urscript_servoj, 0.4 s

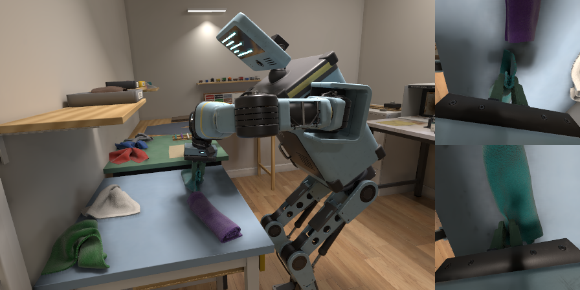R joints 105 34 -81 115 -110 82 -11, 473 -70 779, 15 22 -96, 99 0 15, 10. L joints 130 32 -101 113 84 -73 -8, 491 89 823, 17 -11 -98, 99 0 17, 16. Torso joints 312. Base. Camera 566 949 1162, -17 -95 -25, -98 19 -5
servoj([1.8302, 0.5876, -1.4071, 2.0124, -1.9270, 1.4225, -0.1933]) # right
rq_move(232) # right
servoj([2.2737, 0.5664, -1.7707, 1.9788, 1.4578, -1.2728, -0.1480]) # left
rq_move(218) # left
set_torso([0.312])
set_base([0.000, 0.000, 0.0000])

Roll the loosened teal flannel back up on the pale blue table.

servoj([1.8307, 0.5837, -1.4065, 1.9995, -1.9257, 1.4202, -0.2021]) # right
rq_move(241) # right
servoj([2.2734, 0.5659, -1.7706, 1.9768, 1.4587, -1.2726, -0.1491]) # left
rq_move(223) # left
set_base([0.000, 0.000, -0.0001])
